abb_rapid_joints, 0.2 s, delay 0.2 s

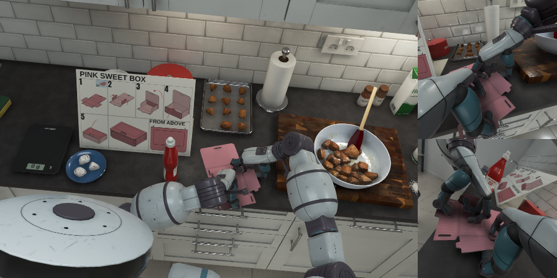R joints 58 47 -35 87 94 -80 -64, 695 -284 911, 1 8 -100, 9 99 8, 25, tips 24 27 133, 25 90 135, 8 54 93. L joints 54 4 -61 107 4 -92 87, 592 -255 913, 4 -41 -91, -97 -22 6, 25, tips 24 -26 134, 25 -90 135, 8 -54 93. Torso joints 508. Camera -104 -209 2121, 60 7 -79, 20 -98 7
T_ROB_R: MoveAbsJ [57.9,47.1,-34.8,87.4,93.9,-80.0,-63.9], vmax, fine, tool0;
T_ROB_R: g_MoveTo 24.8;
T_ROB_R: Set_thumb [23.8,26.9,133.0];
T_ROB_R: Set_index [24.7,89.8,135.1];
T_ROB_R: Set_middle [8.4,54.4,92.7];
T_ROB_L: MoveAbsJ [54.0,3.8,-60.8,107.3,3.9,-92.1,86.5], vmax, fine, tool0;
T_ROB_L: g_MoveTo 25.2;
T_ROB_L: Set_thumb [24.0,-26.3,133.7];
T_ROB_L: Set_index [24.8,-89.7,134.8];
T_ROB_L: Set_middle [8.5,-54.3,92.9];
Set_torso [507.6];

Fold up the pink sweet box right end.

T_ROB_R: MoveAbsJ [57.7,46.9,-34.8,87.6,93.8,-79.8,-63.6], vmax, fine, tool0;
T_ROB_R: g_MoveTo 24.6;
T_ROB_R: Set_thumb [24.1,26.5,133.7];
T_ROB_R: Set_index [24.5,89.6,135.0];
T_ROB_R: Set_middle [9.1,54.4,92.9];
T_ROB_L: MoveAbsJ [53.8,3.8,-60.5,106.7,4.6,-91.9,86.4], vmax, fine, tool0;
T_ROB_L: g_MoveTo 28.7;
T_ROB_L: Set_thumb [23.9,-25.9,134.4];
T_ROB_L: Set_index [22.8,-96.7,138.5];
T_ROB_L: Set_middle [8.5,-53.9,93.5];
